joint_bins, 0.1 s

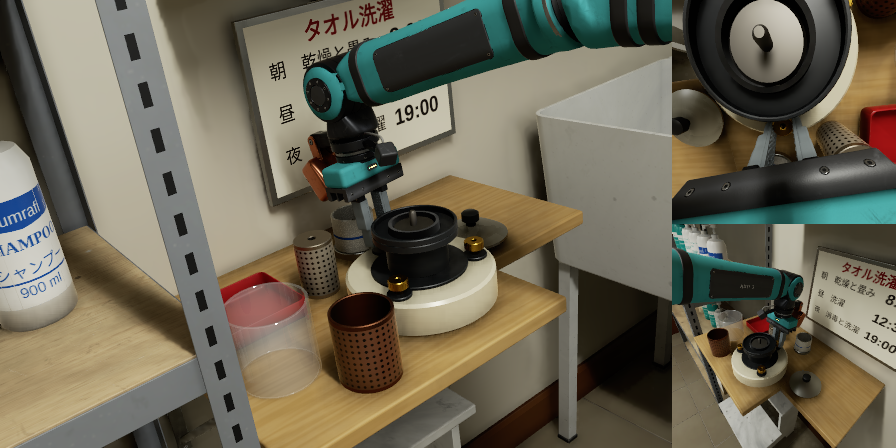R joints -5 17 89 0 81 4, 790 58 76, -14 -1 -99, -2 100 -1, 23. Camera 59 667 518, 74 -54 -40, -64 -75 -16

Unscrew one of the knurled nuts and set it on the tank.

126 127 129 124 126 93 36
